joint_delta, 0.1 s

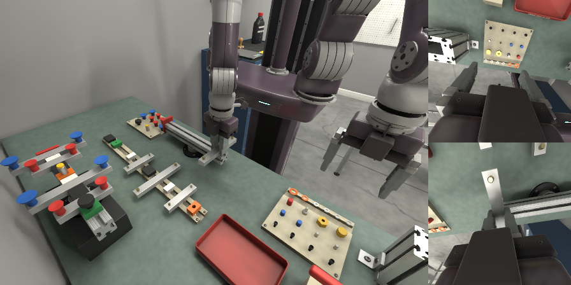R joints -39 25 30 104 -1 21 39, 327 29 102, 0 -1 -100, 2 -100 1, 23. L joints 35 8 19 116 -1 35 -34, 320 371 218, 0 1 -100, 0 -100 -1, 94. Torso joints 737. Base. Camera 710 333 501, -60 -51 -61, -66 75 3

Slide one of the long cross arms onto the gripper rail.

R442518496480516504542477 L500500500500501500500500 B500500500
